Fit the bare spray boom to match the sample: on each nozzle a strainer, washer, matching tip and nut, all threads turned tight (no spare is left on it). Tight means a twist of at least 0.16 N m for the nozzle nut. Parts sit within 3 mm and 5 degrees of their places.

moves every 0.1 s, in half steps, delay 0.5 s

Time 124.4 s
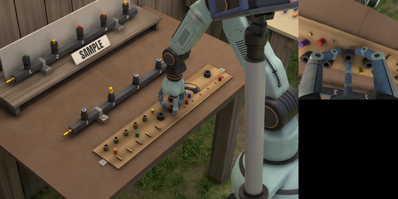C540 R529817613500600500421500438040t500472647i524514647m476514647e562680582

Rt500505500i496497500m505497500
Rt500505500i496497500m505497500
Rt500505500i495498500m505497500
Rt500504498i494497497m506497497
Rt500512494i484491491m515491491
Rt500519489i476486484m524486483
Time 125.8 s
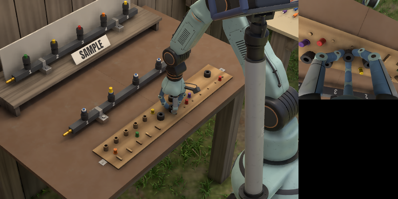C540 R529817613500600500421500438023t500481646i518510646m484510646e562680582

R443462502500466500500
R430460503500464500500
R426462504500464500500
R423462504500464500500
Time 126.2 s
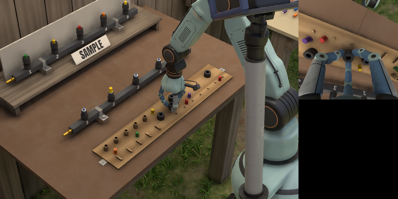C540 R527813613500600500426500433023t500481646i518510646m484510646e564678580

R420464503498466501500
R420466503498466501500
R420466503500464500500
R420464503501464502500
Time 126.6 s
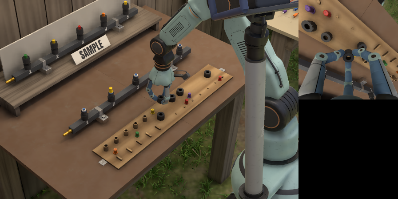C540 R514804614500600500447500415023t500481646i518510646m484510646e561678578

R422466502500466503500
R425470502498466501500
R425472502500464500500
R430476503501466502500
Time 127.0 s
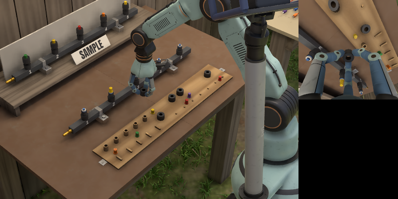C540 R496796615501600500471500404023t500481646i518510646m484510646e555682578

R445482504501468502500
R460490503500476500500
R476500503
R487506501
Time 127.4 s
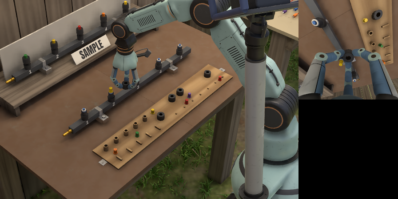C540 R480789616500600500497500400023t500481646i518510646m484510646e548688578

hold
R500502500
R500502500
hold
